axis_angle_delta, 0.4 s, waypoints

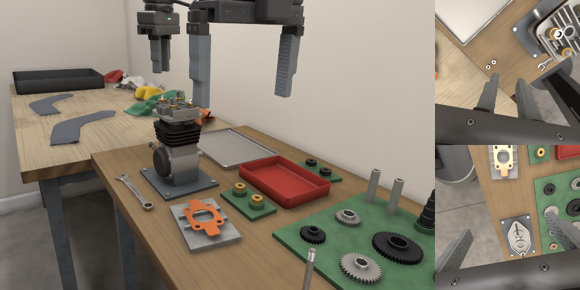R 442 -298 266, 0 0 -100, 100 6 0, 110. L 488 119 238, 0 0 -100, -77 -64 0, 26. Base. Camera 235 -590 339, 47 80 -37, 87 -49 3

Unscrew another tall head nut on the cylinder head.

right position: 0.0 0.0 0.0
left position: 0.5 -8.0 -1.0; rotation: 0.00 0.01 -1.00 51.1
base: 0.0 0.0 0.0
